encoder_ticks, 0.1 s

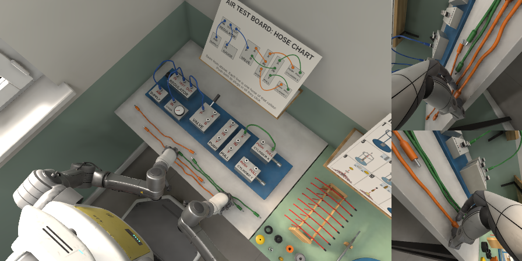R joints 13 37 -74 118 -20 -102 71, 399 -216 726, -2 -45 -89, 100 -7 1, 8, tips 17 34 122, 18 69 123, 7 47 80, -11 43 71. L joints 5 21 -62 109 -33 -94 48, 420 156 726, 5 50 -86, -100 8 -1, 10, tips 17 -32 122, 18 -71 124, 7 -47 80, -11 -44 71. Torso joints 756. Base. Camera 329 -218 2036, 20 24 -95, 61 -79 -7
2198,2472,1203,3387,1823,892,2855,8,17,34,122,18,69,123,7,47,80,-11,43,71,2099,2291,1344,3292,1670,973,2590,10,17,-32,122,18,-71,124,7,-47,80,-11,-44,71,756,0,0,2048

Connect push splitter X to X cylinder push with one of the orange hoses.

2197,2472,1202,3383,1826,895,2855,2,18,39,122,19,65,124,7,47,80,-11,43,70,2099,2291,1344,3288,1675,975,2590,5,18,-36,122,19,-66,123,6,-47,80,-11,-44,71,756,0,0,2048
